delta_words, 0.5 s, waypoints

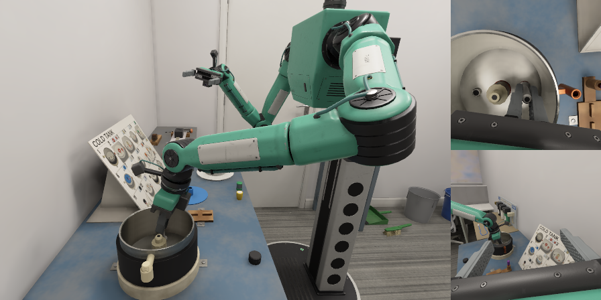R -109 40 992, -41 8 -91, -90 -21 38, 110. L -147 388 515, -28 96 4, 16 0 99, 11. Base. Camera 471, 1 32 95, 100 -4 0

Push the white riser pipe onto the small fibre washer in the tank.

R away 1 tipaway 0 L left 1 up 1 away 1 tipaway 0 open 11 B500500500
